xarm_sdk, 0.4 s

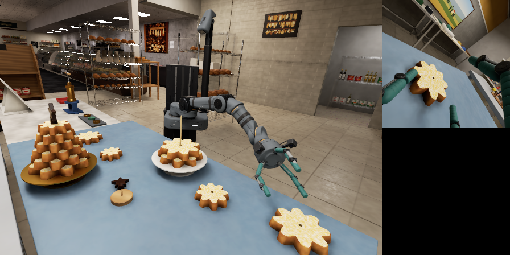R 877 396 896, 98 6 -17, 17 2 98, 123. Camera 1381 80 1249, -94 0 -33, -2 100 6
arm.set_servo_cartesian([877.3, 395.7, 895.6, 100.0, 0.7, 93.9])
arm.set_gripper_position(818)

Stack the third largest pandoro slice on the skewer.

arm.set_servo_cartesian([877.3, 395.8, 873.4, 100.0, 0.7, 93.9])
